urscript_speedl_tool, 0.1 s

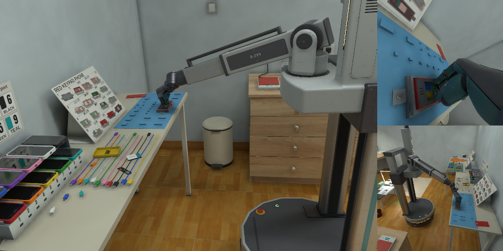R -178 586 1678, 6 93 37, -63 -25 73, 12, tips 15 34 122, 24 61 123, 6 61 123, -9 31 78, -18 32 70. Base. Camera 1405, -3 40 91, 100 7 0

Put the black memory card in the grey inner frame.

speedl(in_tool([0.010, -0.010, -0.007, 0.00, 0.00, 0.00]), a=5)
rq_move(222)
set_thumb([0.000, 0.000, 0.000])
set_index([0.000, 0.000, 0.000])
set_middle([0.000, 0.000, 0.000])
set_ring([0.000, 0.000, 0.000])
set_little([0.000, 0.000, 0.000])
set_base([0.000, 0.000, 0.00])
